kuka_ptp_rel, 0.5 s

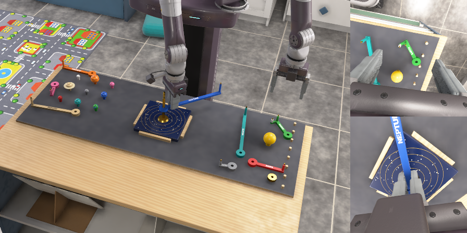R joints -37 56 22 75 1 28 -98, 417 85 84, -1 0 -100, 72 70 -1, 11. L joints 51 30 31 100 0 19 -51, 285 468 159, 0 0 -100, 0 100 0, 94. Torso joints 740. Base. Camera 1633 442 1156, -72 -20 -67, -31 95 5

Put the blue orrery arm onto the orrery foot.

R: PTP_REL {A1 -0.01, A2 5.90, A3 0.12, A4 -4.20, A5 -0.09, A6 -1.61, A7 -0.01}
R: GRIP(0.0)
L: PTP_REL {A1 0.00, A2 -0.07, A3 0.02, A4 0.08, A5 0.00, A6 -0.05, A7 0.00}
